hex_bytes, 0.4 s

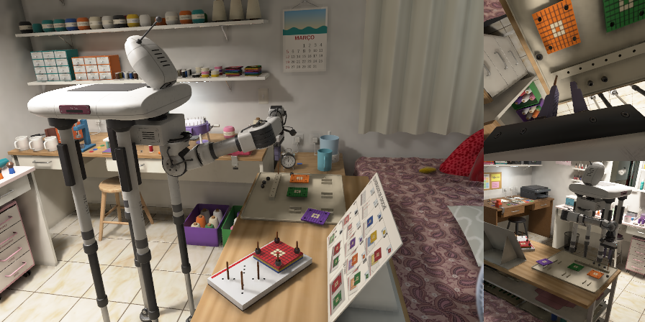R 147 599 1684, 1 100 0, -31 0 -95, 24. Base. Camera 723, -2 34 94, 100 5 0

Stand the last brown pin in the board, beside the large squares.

7D870083C8107F07E6C8C800800800
